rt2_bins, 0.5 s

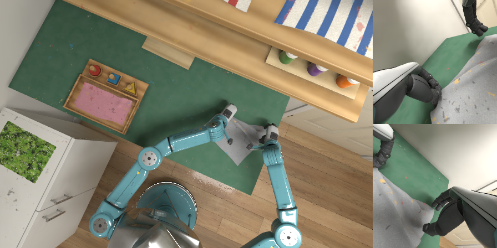R 727 -247 886, 1 0 -100, 100 -9 1, 49, tips 15 15 125, 21 80 126, 4 79 125. L 758 -52 870, 18 -3 -98, -96 20 -18, 0, tips 15 -43 123, 21 -51 125, 4 -52 126. Base. Camera 514 69 1932, 10 4 -99, 41 -91 0

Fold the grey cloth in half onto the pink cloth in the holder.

0 99 144 138 127 122 84 128 128 128 128 128 128 128 128 128 128 128 128 128 129 135 94 255 128 128 128 128 128 128 128 128 128 128 128 128
